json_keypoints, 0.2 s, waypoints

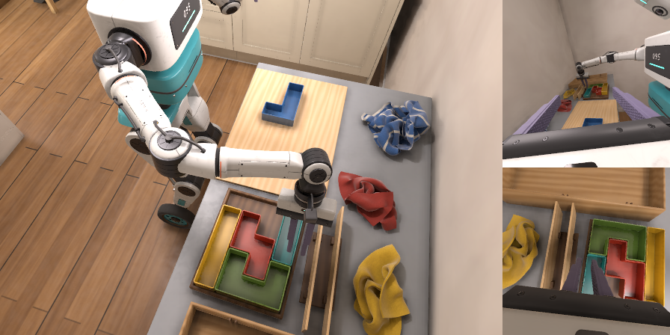R 586 -494 100, 3 -38 -92, -100 3 -5, 24. L 371 192 333, 25 -96 -10, -97 -24 -7, 128. Base. Camera 539 -786 935, -13 50 -85, 97 25 0
{"right": {"points": [582.2, -448.6, 211.2, 607.8, -495.1, 101.3, 564.2, -493.8, 99.3]}, "left": {"points": [341.2, 307.8, 345.4, 299.1, 174.3, 328.4, 442.4, 209.8, 338.4]}, "base": [0.0, 0.0, 0.000]}

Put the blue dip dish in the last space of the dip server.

{"right": {"points": [580.5, -397.5, 220.5, 609.0, -438.8, 109.3, 565.5, -437.5, 106.3]}, "left": {"points": [340.9, 307.4, 345.7, 298.8, 174.0, 328.6, 442.1, 209.6, 338.7]}}
